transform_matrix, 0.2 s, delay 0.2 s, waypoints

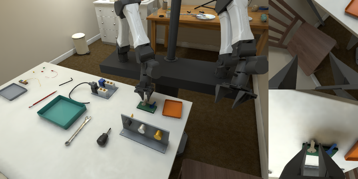R 315 -45 20, 40 2 -91, -3 100 0, 27. L 309 312 100, 63 -10 -77, -57 -74 -37, 75. Camera 876 172 587, -69 -35 -64, -40 92 -7
right matrix: -0.914 -0.035 0.404 0.315 -0.030 0.999 0.018 -0.045 -0.405 0.004 -0.914 0.020; gripper: 0.027
left matrix: 0.527 -0.567 0.633 0.309 -0.667 -0.738 -0.104 0.312 0.526 -0.367 -0.767 0.100; gripper: 0.075

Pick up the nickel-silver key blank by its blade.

right matrix: -0.914 -0.036 0.405 0.315 -0.031 0.999 0.020 -0.045 -0.406 0.006 -0.914 0.019; gripper: 0.000
